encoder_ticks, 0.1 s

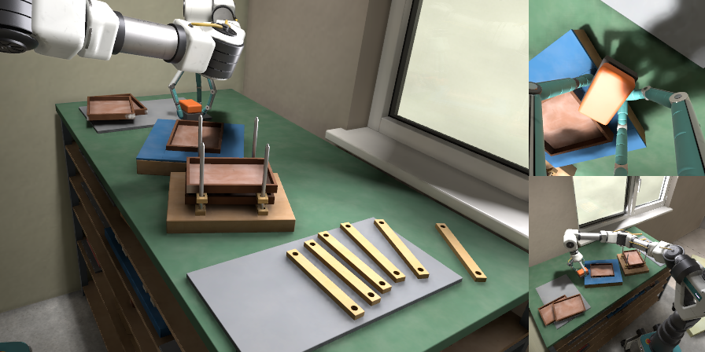R joints 65 63 -48 69 -108 108 -115, 532 -508 859, -17 1 -99, 40 -92 -7, 35, tips 0 -43 199, 4 13 194, -4 13 194. Torso joints 298. Base. Camera -731 -481 1290, 88 -17 -44, -15 -98 8
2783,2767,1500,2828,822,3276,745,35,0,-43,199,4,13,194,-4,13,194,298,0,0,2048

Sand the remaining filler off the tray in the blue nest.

2773,2784,1503,2848,832,3274,748,20,0,-8,190,-4,-8,187,5,-12,185,298,0,0,2048
